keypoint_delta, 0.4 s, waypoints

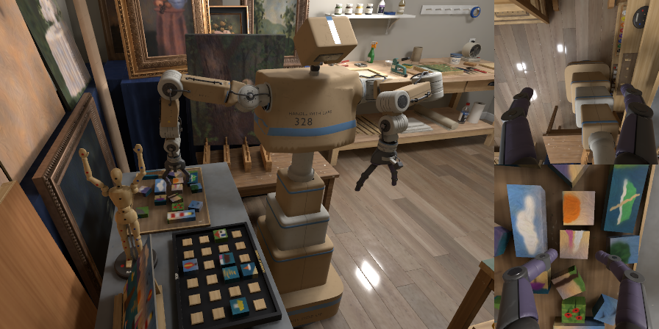R -319 841 1258, -4 98 18, 98 0 19, 56, tips 0 -37 146, 0 36 147. L 475 625 939, 0 100 0, -97 0 -25, 126, tips 0 75 146, 0 -74 147. Base. Camera 1648, 1 50 86, 100 -2 0

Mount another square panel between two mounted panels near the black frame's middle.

R494501509494499499503500501t500501500i500500500 L500500500500500500500500500 B500500500
